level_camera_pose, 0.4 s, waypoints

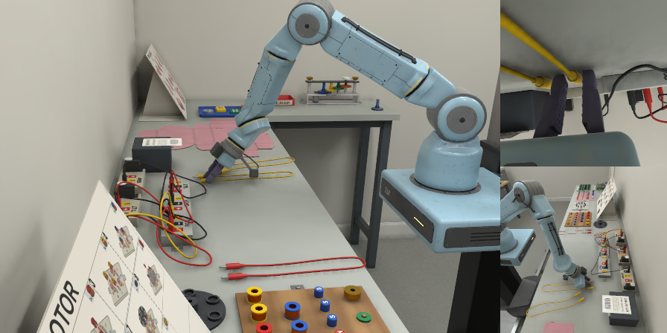R -101 495 1314, -59 79 -17, 29 1 -96, 18. Base. Camera 511, 1 33 94, 100 -2 0
R475624579441579483529501404018 B500500500

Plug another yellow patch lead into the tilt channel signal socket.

R475624578441579483529501404000
